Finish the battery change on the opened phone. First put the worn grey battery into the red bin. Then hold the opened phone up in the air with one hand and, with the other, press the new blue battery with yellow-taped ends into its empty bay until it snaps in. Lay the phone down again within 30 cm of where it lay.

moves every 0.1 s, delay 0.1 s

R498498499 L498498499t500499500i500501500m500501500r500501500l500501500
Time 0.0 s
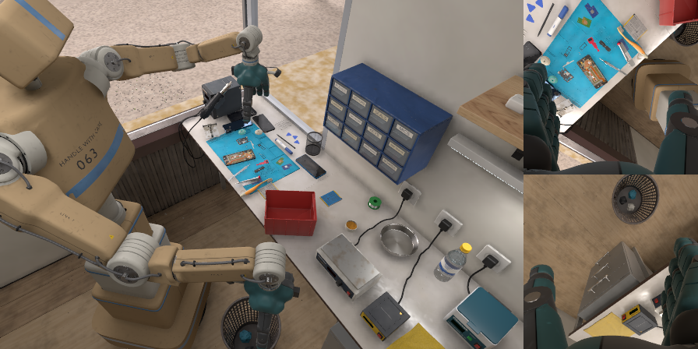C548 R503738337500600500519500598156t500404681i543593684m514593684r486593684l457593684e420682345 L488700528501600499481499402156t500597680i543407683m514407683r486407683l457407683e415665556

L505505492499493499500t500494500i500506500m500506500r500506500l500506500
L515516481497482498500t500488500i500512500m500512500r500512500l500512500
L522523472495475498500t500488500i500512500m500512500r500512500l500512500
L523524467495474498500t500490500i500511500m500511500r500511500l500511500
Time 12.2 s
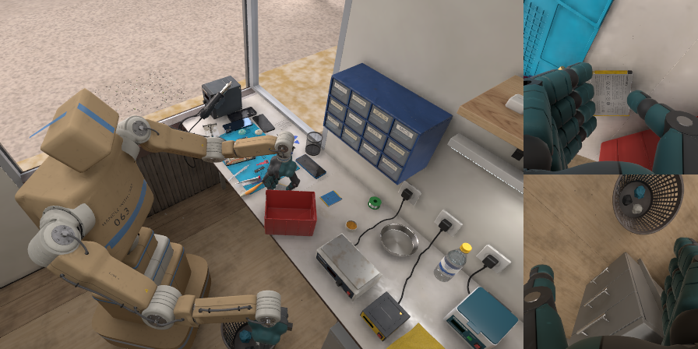C548 R503804337500600500519500598156t500404681i543593684m514593684r486593684l457593684e421754343 L521795499500600500591500459045t500537680i543466684m514466684r486466684l457466684e442752514

L499503499m500500499
L498502499m500500499
L498503500m500500499
L498503500m500500499
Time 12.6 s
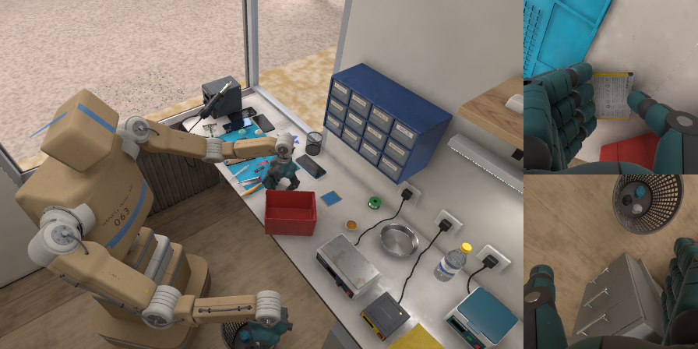C548 R503804337500600500519500598156t500404681i543593684m514593684r486593684l457593684e421754343 L521797499500600500591500459045t500537680i543466684m514466684r486466684l457466684e442753513

L499503499m500500499
L498498499m500500499
Lm500501500r500500499
Lm500501500r500501500
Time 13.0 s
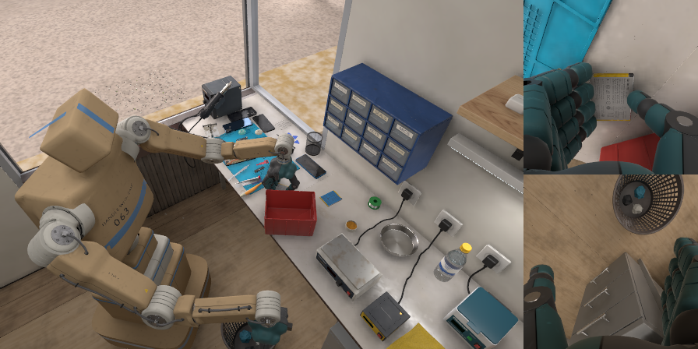C548 R503804337500600500519500598156t500404681i543593684m514593684r486593684l457593684e421754343 L521797499500600500591500459045t500537680i543466684m514466684r486466684l457466684e442753513

L499498500m500501500r500501500
Lm500500499r500500499
Lm500500499r500500499
Lt500499500i500501500m500501500r500501500l500501500
Lt500495500i500505500m500505500r500505500l500505500
L499499500
Lt500495500i500505500m500505500r500505500l500505500
Lt500495500i500505500m500505500r500505500l500505500
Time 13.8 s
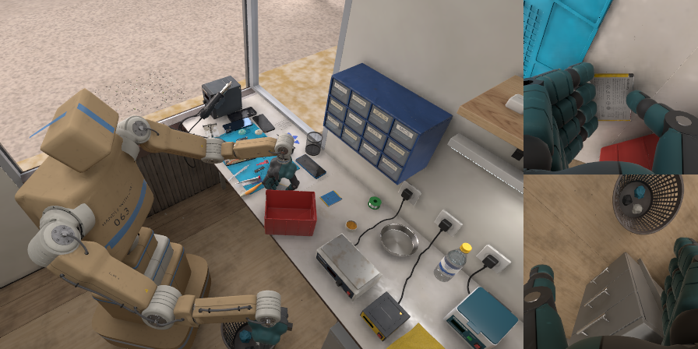C548 R503804337500600500519500598156t500404681i543593684m514593684r486593684l457593684e421754343 L521797499500600500591500459037t500534681i543471684m514471684r486471684l457471684e442753513

L498500499t500495500i500505500m500505500r500505500l500500501
Lt500495500i500505500m500501500r500499500l500499500
Lt500495500i500506500r500499500
Lt500499500m500499500
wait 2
L498500500
hold
Lt500498500i500501500m500501500r500501500l500501500
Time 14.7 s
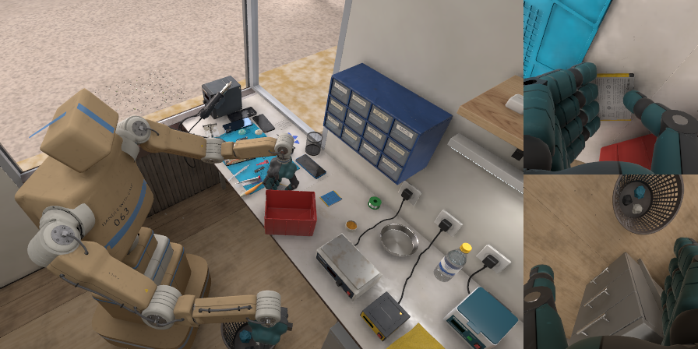C548 R503804337500600500519500598156t500404681i543593684m514593684r486593684l457593684e421753343 L521797499501600500591499459034t500532681i543472684m514472684r486472684l457472684e442753513

Lt500494498i500503499m500503499r500503499l500503499
Lt500490497i500505499m500505499r500505499l500505499
Lt500487496i500506498m500506498r500506498l500506498
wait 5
L500484500500500499500
L503469500501499497500
L509455499502496493500
L514448498503494489500
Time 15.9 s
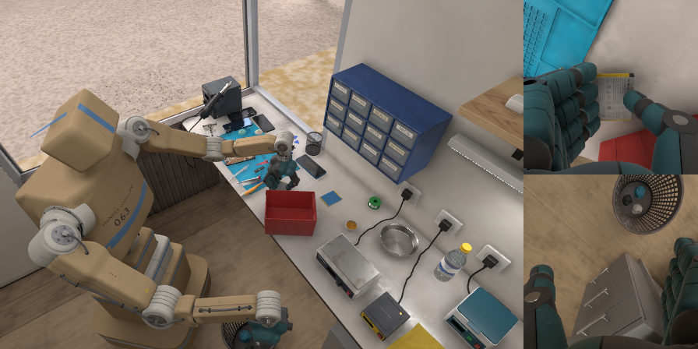C548 R503804337500600500519500598156t500404681i543593684m514593684r486593684l457593684e421754343 L523789499504600501592497460034t500532681i543472684m514472684r486472684l457472684e443750515

L516444495502492485500
L516444488500490483500
L513448477497489484500
L510455465494488487500
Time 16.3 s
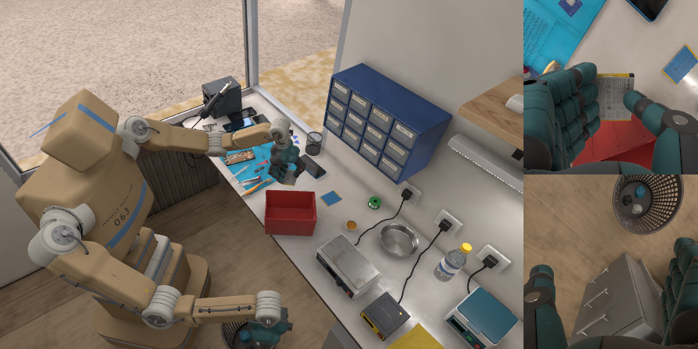C548 R503804337500600500519500598156t500404681i543593684m514593684r486593684l457593684e421754343 L531762494529596504593473475034t500532681i543472684m514472684r486472684l457472684e447744516

L505468453489487491500
L501481445486487496500
L497495443483487503500
L496504445481486509500
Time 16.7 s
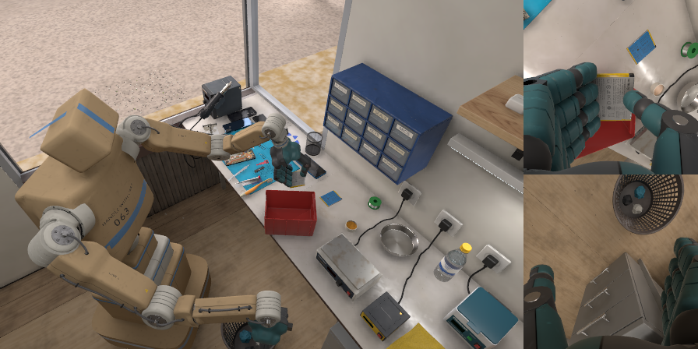C548 R503804337500600500519500598156t500404681i543593684m514593684r486593684l457593684e421754343 L533753474536593494593463498034t500532681i543472684m514472684r486472684l457472684e451744504

L502508458481483512500
L507506471482482512500
L505503485488489507500
hold
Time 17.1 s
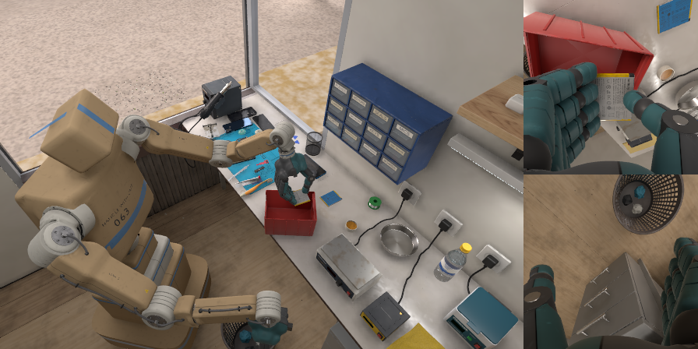C548 R503804337500600500519500598156t500404681i543593684m514593684r486593684l457593684e421754343 L535757457524594476594483530034t500532681i543472684m514472684r486472684l457472684e454741497

L498498501499500500500
hold
L498501502500501499500
L495515506504503498500
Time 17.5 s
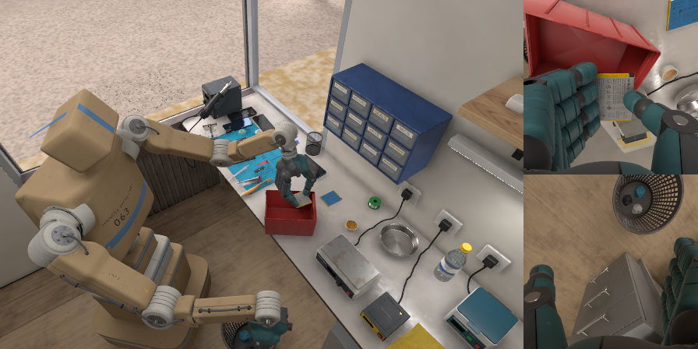C548 R503804337500600500519500598156t500404681i543593684m514593684r486593684l457593684e421754343 L535757457524594475594484530034t500532681i543472684m514472684r486472684l457472684e454742498

L492531511507505498500
L490540507507504500500
L491542500506501503500
L492542497506500505500
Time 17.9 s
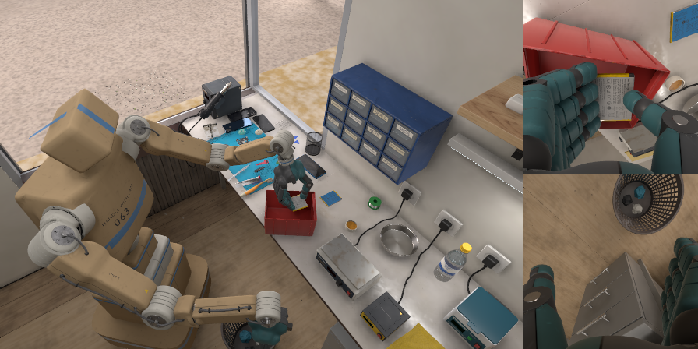C548 R503804337500600500519500598156t500404681i543593684m514593684r486593684l457593684e421754343 L532772460524595482595481523034t500532681i543472684m514472684r486472684l457472684e448751496

L492540497506500505500
L493533498504500504500
R498498500 L494523498503499502500
L496511500
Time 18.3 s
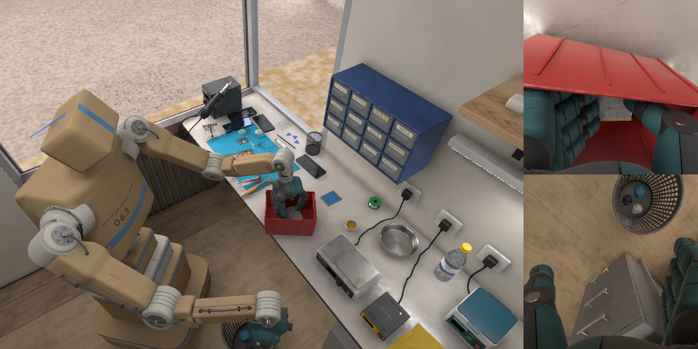C548 R503804337500600500519500598156t500404681i543593684m514593684r486593684l457593684e421754343 L529790459517598490596486523034t500532681i543472684m514472684r486472684l457472684e445756491

hold
L499497500500500500500
hold
L499498500
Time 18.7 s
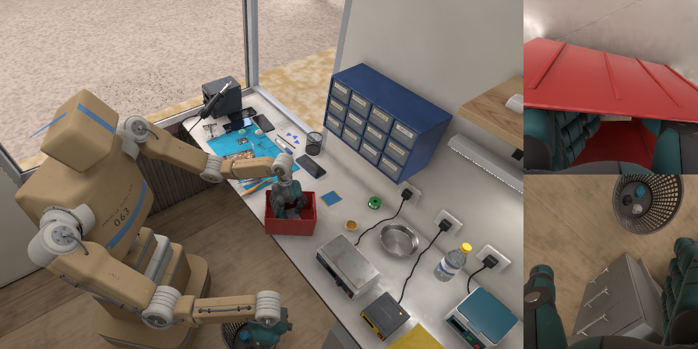C548 R503804337500600500519500598156t500404681i543593684m514593684r486593684l457593684e421754343 L529791459517598490596486523034t500532681i543472684m514472684r486472684l457472684e445757490

L499500500
L499502499501500501500
L499503499
L499502499
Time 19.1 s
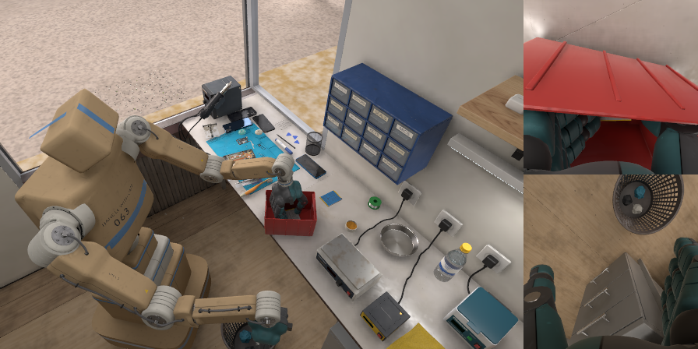C548 R503804337500600500519500598156t500404681i543593684m514593684r486593684l457593684e421754343 L529792459515598491597487522034t500532681i543472684m514472684r486472684l457472684e445757489

L498503500
L498504500
L498503499
L498503499
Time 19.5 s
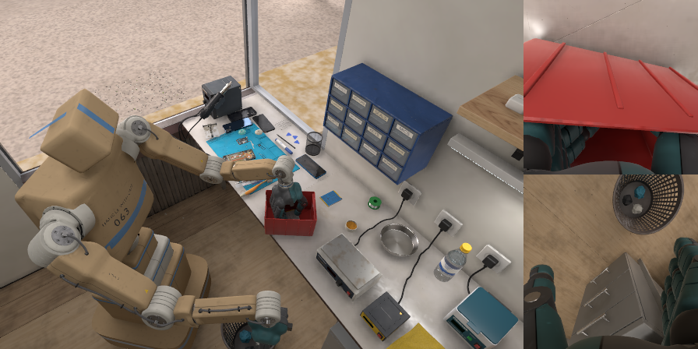C548 R503804337500600500519500598156t500404681i543593684m514593684r486593684l457593684e421754343 L529794459516598491597487522034t500532681i543472684m514472684r486472684l457472684e444757489

L499498500
hold
hold
hold
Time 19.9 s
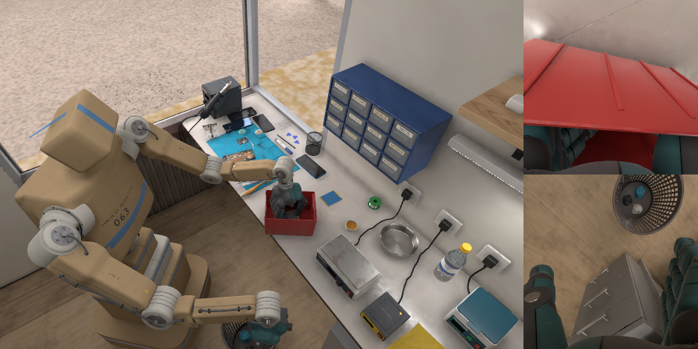C548 R503804337500600500519500598156t500404681i543593684m514593684r486593684l457593684e421754343 L529794459515598491597487522034t500532681i543472683m514472683r486472683l457472683e444757489

hold
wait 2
Lt500493497i500501499m500501499r500501499l500501499
Lt500501499i500496500m500496500r500496500l500496500
Lt500505500i500494500m500494500r500494500l500494500
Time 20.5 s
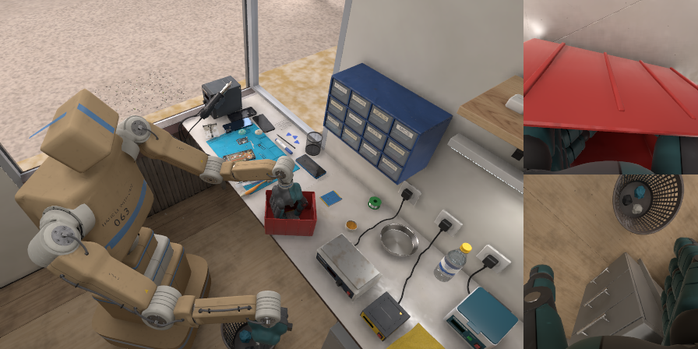C548 R503804337500600500519500598156t500404681i543593684m514593684r486593684l457593684e421754343 L529794459515598491597487522034t500531680i543471683m514471683r486471683l457471683e444757489

Lt500507500m500494500r500494500
L498498500501500501500t500505500m500497500r500497500
Lt500503500
L499498499500500500500
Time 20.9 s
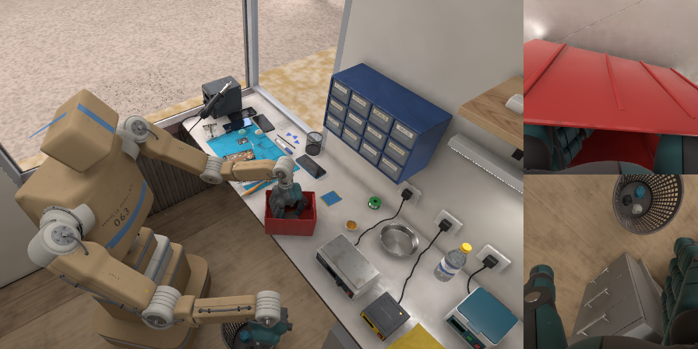C548 R503804337500600500519500598156t500404681i543593684m514593684r486593684l457593684e421754343 L529794459515599492597488522044t500536680i543466683m514466683r486466683l457466683e445757489

L500486500498500498500
L503461502496500496500
L506442503494500494500
L507436504493500494500
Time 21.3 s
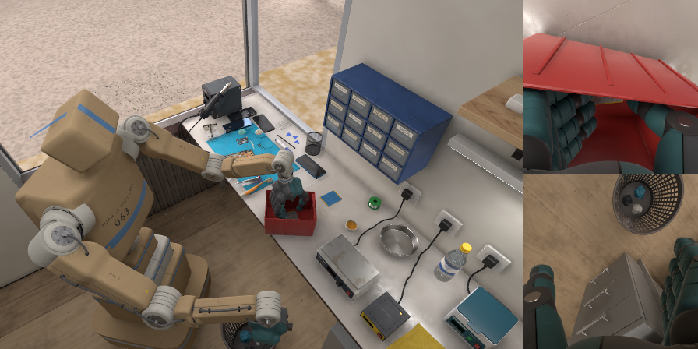C548 R503804337500600500519500598156t500404681i543593684m514593684r486593684l457593684e421754343 L531777459522597485596482523045t500537680i543466683m514466683r486466683l457466683e447753493

L509438500492501493500
L513442491490502491500
L521451481489505488500
L532465473489510484500
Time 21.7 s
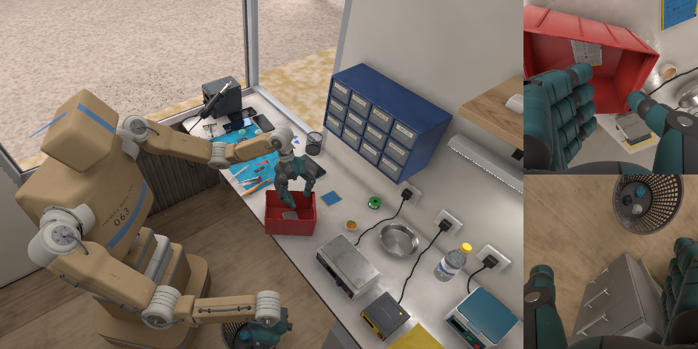C548 R503804337500600500519500598156t500404681i543593684m514593684r486593684l457593684e421754343 L537755455533590473594473522045t500537680i543466683m514466683r486466683l457466683e453743499

L542478480491514481500
L548488502498516478500
L549496524505515478500
L544504538509513480500
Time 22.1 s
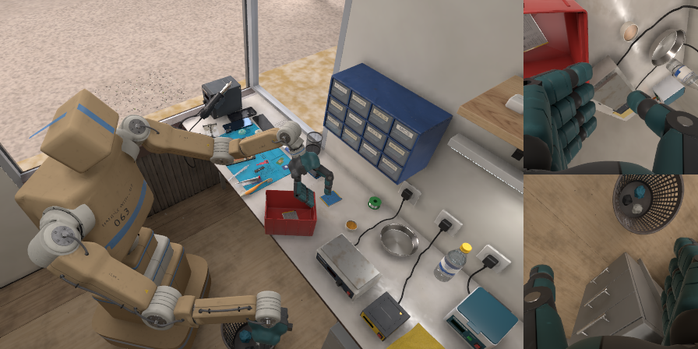C548 R503804337500600500519500598156t500404681i543593684m514593684r486593684l457593684e421754343 L558750455549578460585448502045t500537680i543466683m514466683r486466683l457466683e455738501

L537510546512511483500
L531515550514509485500
L526520551514508487500
L521527551514508489500
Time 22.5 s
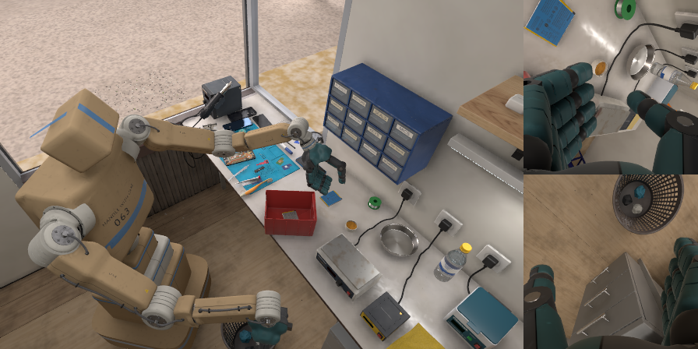C548 R503804337500600500519500598156t500404681i543593684m514593684r486593684l457593684e421754343 L574756475559573466571433478045t500537680i543466683m514466683r486466683l457466683e455734507

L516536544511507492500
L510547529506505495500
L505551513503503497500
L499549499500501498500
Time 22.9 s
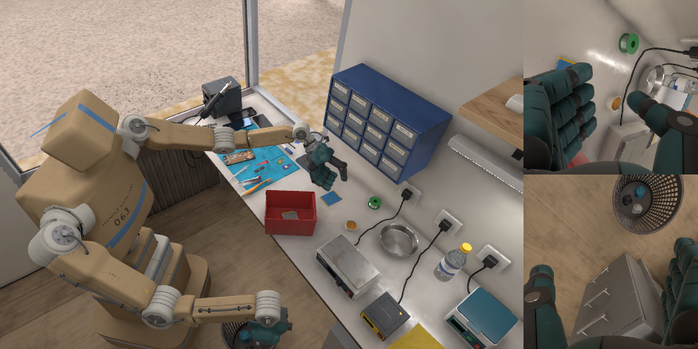C548 R503804337500600500519500598156t500404681i543593684m514593684r486593684l457593684e421754343 L580778489562572467562430464045t500537680i543466683m514466683r486466683l457466683e455734508

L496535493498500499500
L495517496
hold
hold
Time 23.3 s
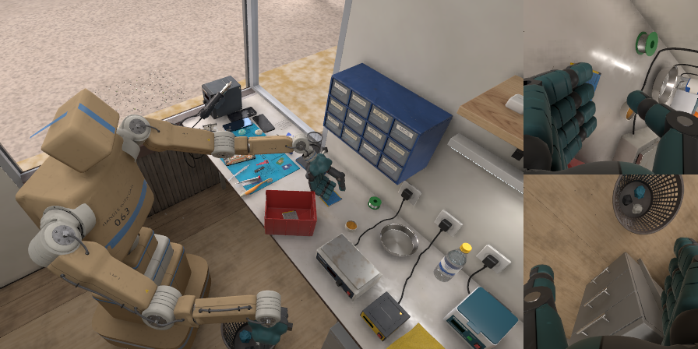C548 R503804337500600500519500598156t500404681i543593684m514593684r486593684l457593684e421754343 L580785488562571466562429466045t500537680i543466683m514466683r486466683l457466683e454737506

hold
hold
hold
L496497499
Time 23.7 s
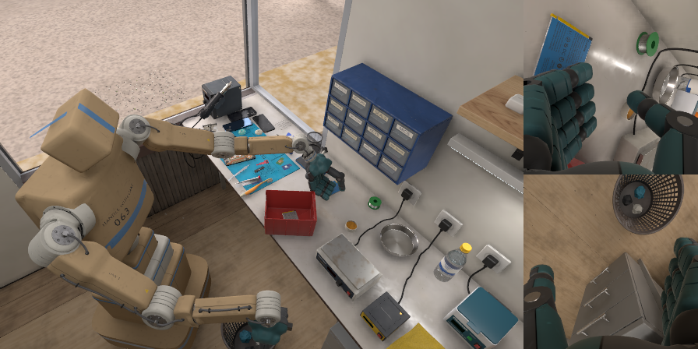C548 R503804337500600500519500598156t500404681i543593684m514593684r486593684l457593684e421754343 L580786487562571466562429466045t500537680i543466683m514466683r486466683l457466683e455737506

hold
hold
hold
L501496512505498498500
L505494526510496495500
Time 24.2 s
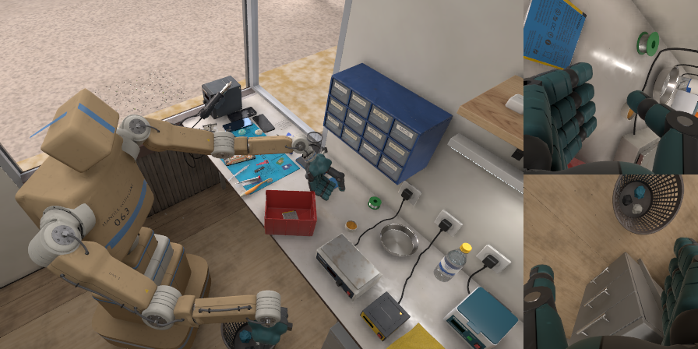C548 R503804337500600500519500598156t500404681i543593684m514593684r486593684l457593684e421754343 L580786490563571469562430464045t500537680i543466683m514466683r486466683l457466683e454737506

L506493532511496494500
L506495532511496494500
L507495531511495493500
L507495530512495493500
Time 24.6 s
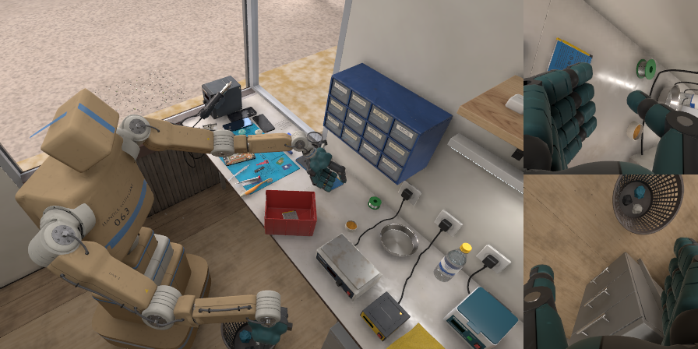C548 R503804337500600500519500598156t500404681i543593684m514593684r486593684l457593684e421754343 L585784504571569485558431456045t500537680i543466683m514466683r486466683l457466683e454737509

L507494531512496494500
L506494529511496494500
L502495517507497496500
L498497504
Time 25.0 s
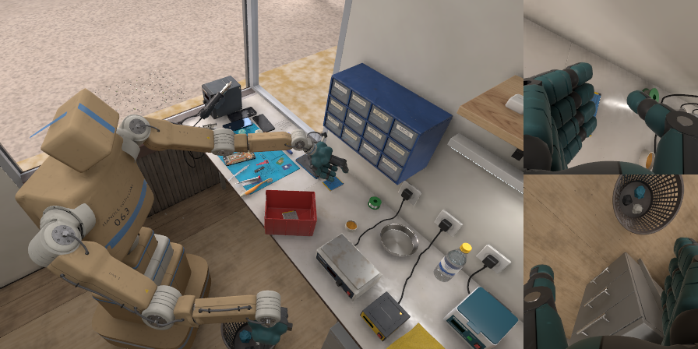C548 R503804337500600500519500598156t500404681i543593684m514593684r486593684l457593684e421754343 L588783516576565499555434449045t500537680i543466683m514466683r486466683l457466683e454736509

hold
hold
L496497499
L496499499
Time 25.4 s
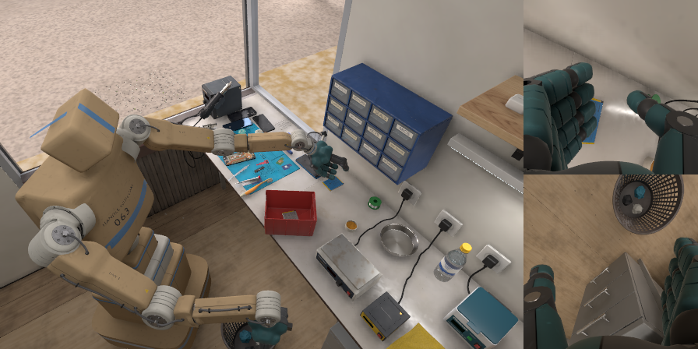C548 R503804337500600500519500598156t500404681i543593684m514593684r486593684l457593684e421754343 L589783516576564499555434449045t500537680i543466683m514466683r486466683l457466683e454736509

L496501499
L496501498
L496502498
L496502498
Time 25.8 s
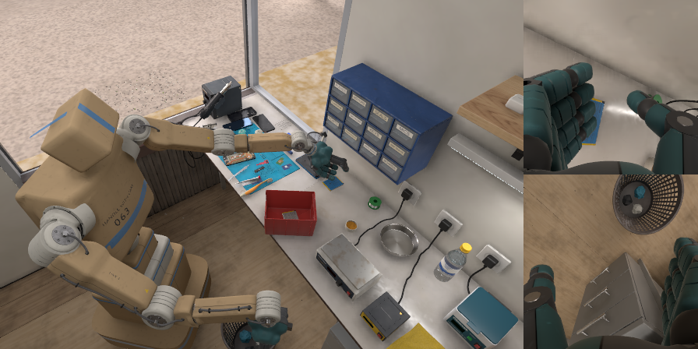C548 R503804337500600500519500598156t500404681i543593684m514593684r486593684l457593684e421754343 L589785516576564499555434449045t500537680i543466683m514466683r486466683l457466683e455735508

L495501499
L495501500
L495502499
L495501498
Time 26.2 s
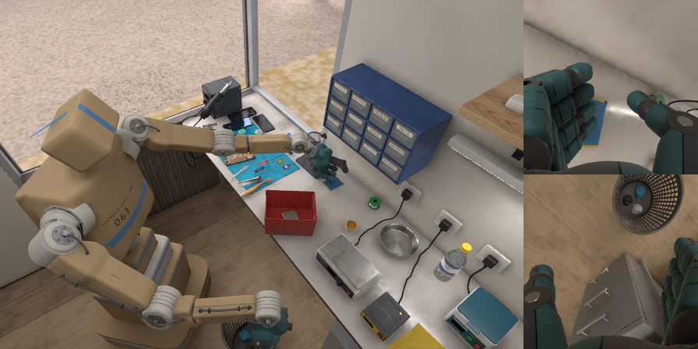C548 R503804337500600500519500598156t500404681i543593684m514593684r486593684l457593684e421754343 L589787516577564499555434449045t500537680i543466683m514466683r486466683l457466683e455735507

L494501499
L495496498
hold
hold
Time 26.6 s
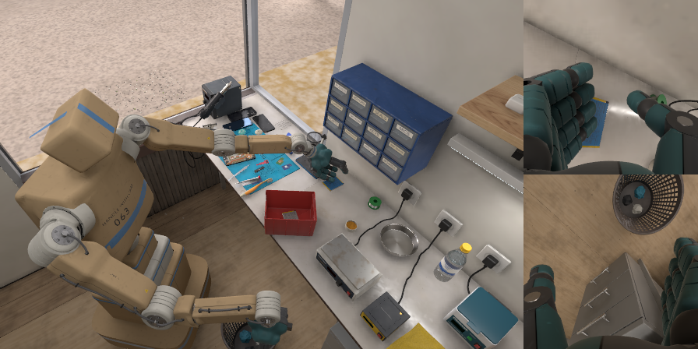C548 R503804337500600500519500598156t500404681i543593684m514593684r486593684l457593684e421754343 L589788516576565499555434449044t500537680i543467683m514467683r486467683l457467683e455735507

L495496499
hold
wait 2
L495498499
L494500497500500501500
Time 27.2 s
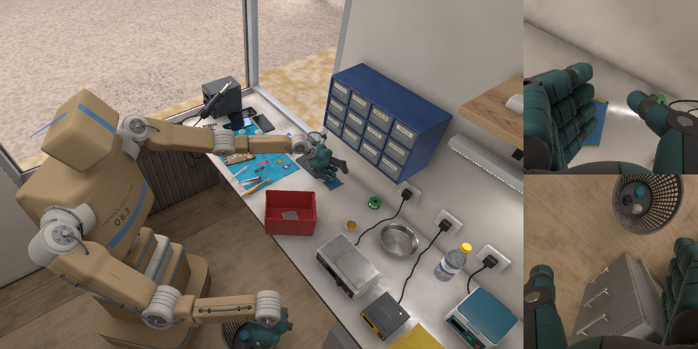C548 R503804337500600500519500598156t500404681i543593684m514593684r486593684l457593684e421754343 L589788516576565499555434449044t500537680i543467683m514467683r486467683l457467683e455735507

L490501492500500504500
L486501487500501507500
L484501484500502509500
L483501482500502511500
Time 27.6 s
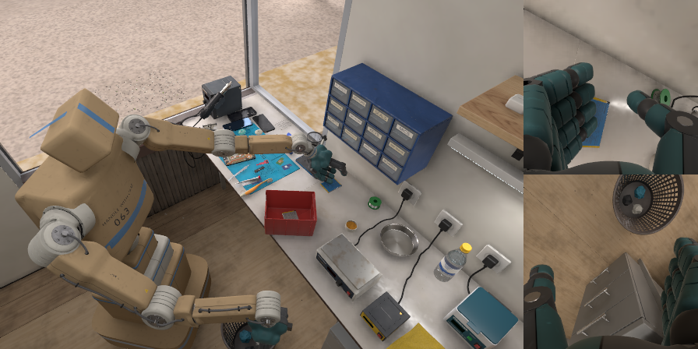C548 R503804337500600500519500598156t500404681i543593684m514593684r486593684l457593684e421754343 L586788512570571498560439448044t500537680i543467683m514467683r486467683l457467683e455735506

L480501481501502512500
L477501481501502514500
L474502484501502515500l500498500
L472501487501502514500l500498501
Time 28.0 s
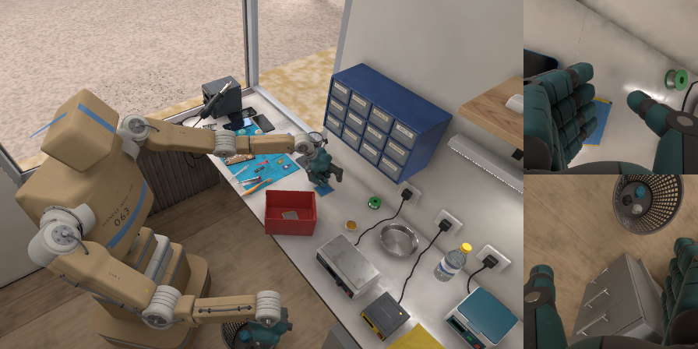C548 R503804337500600500519500598156t500404681i543593684m514593684r486593684l457593684e421754343 L578790505555584497570453446044t500537680i543467683m514467683r486467683l457467683e457733503

L471501492501501513500l500497501
L472501495501500511500
L471500497500500509500
L471500500500500507500
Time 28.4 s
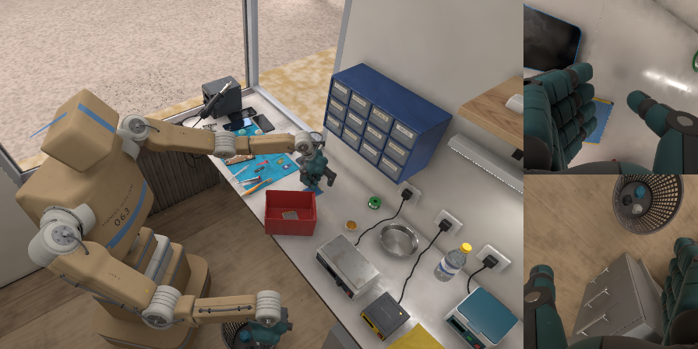C548 R503804337500600500519500598156t500404681i543593684m514593684r486593684l457593684e421754343 L566791503540591498576465445044t500537680i543466683m514466683r486466683l457466683e455736505

L472500504500499507500
L473501505500499507500l500499500
L473501507500499506500
L472501508500498505500
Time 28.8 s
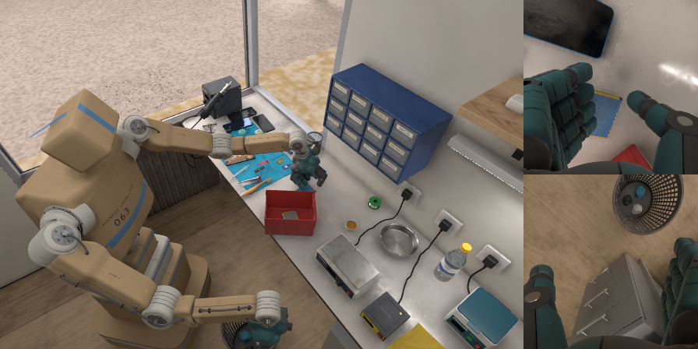C548 R503804337500600500519500598156t500404681i543593684m514593684r486593684l457593684e421754343 L555792505532595499580472446045t500537680i543466683m514466683r486466683l457466683e450742510

L473501509500498503500
L476500508
L486499504
hold
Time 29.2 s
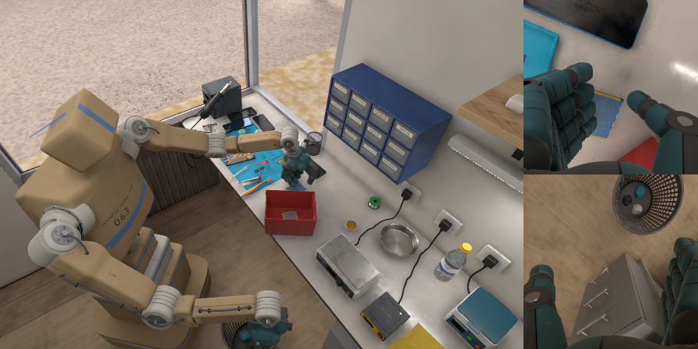C548 R503804337500600500519500598156t500404681i543593684m514593684r486593684l457593684e421754343 L546793508530595499581474448044t500537680i543467683m514467683r486467683l457467683e445747516

L498499499
hold
R498498500 L498499500
R498496500 L498497500
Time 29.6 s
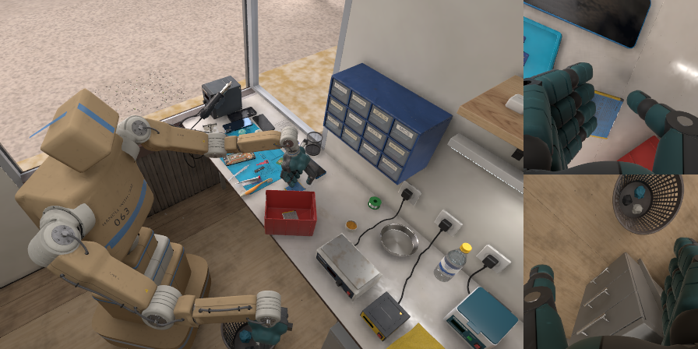C548 R503804337500600500519500598156t500404681i543593684m514593684r486593684l457593684e421754343 L546793508529596499582475448044t500537680i543467683m514467683r486467683l457467683e445747516

R498491499e504488501 L499491500e504491494
R499482499e504478502 L499482499e504482493
R499475499e504472502 L499474499500499499500e504475493
R498476500e504471502 L498474499l500499500e504475493
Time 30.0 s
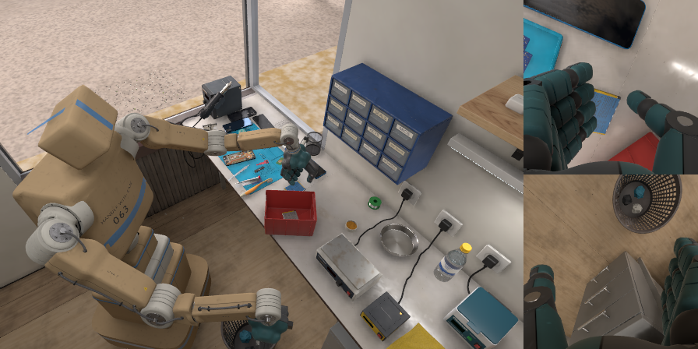C548 R503796337500600500519500598156t500404681i543593684m514593684r486593684l457593684e421748343 L546785508530595499582474449045t500537680i543466683m514466683r486466683l457466683e445741516

R498479500e504472503 L498478499l500499500e504475492
R498485500e503473504 L498485499l500500501e503477491
Ll500500501
Ll500500501
